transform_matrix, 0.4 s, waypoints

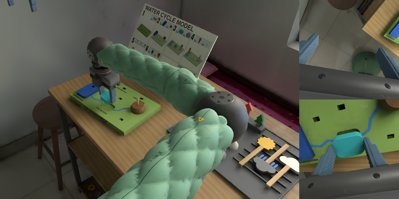R 828 123 78, 9 4 -99, -25 -97 -6, 53. L 875 523 336, 0 0 -100, 0 -100 0, 110. Camera 123 -431 776, 69 36 -63, 47 -88 0
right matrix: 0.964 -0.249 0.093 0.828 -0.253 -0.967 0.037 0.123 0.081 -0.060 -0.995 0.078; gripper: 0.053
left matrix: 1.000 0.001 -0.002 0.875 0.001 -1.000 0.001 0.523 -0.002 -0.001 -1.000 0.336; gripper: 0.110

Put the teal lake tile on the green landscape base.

right matrix: 0.965 -0.243 0.099 0.827 -0.248 -0.968 0.041 0.129 0.085 -0.064 -0.994 0.054; gripper: 0.044
left matrix: 1.000 0.000 -0.003 0.875 0.000 -1.000 0.000 0.522 -0.003 0.000 -1.000 0.336
